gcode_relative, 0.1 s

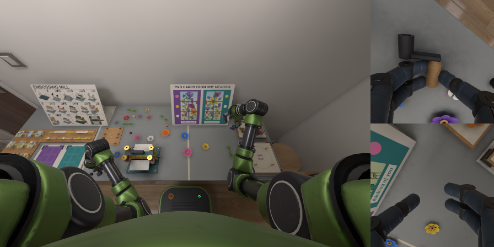R 526 -284 132, 0 0 -100, -76 -65 0, 31, tips 0 -25 145, 12 24 147, -12 23 146. L 284 473 28, 0 0 -100, -50 87 0, 11, tips 0 15 144, 12 -13 146, -12 -13 146. Base. Head 0 57. Camera 102 0 801, 54 0 -84, 0 -100 0

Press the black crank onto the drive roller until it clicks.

T2 G91 G1 X17.9 Y-3.8 Z13.5 A0.5 B-1.1 C-3.4 S0.0
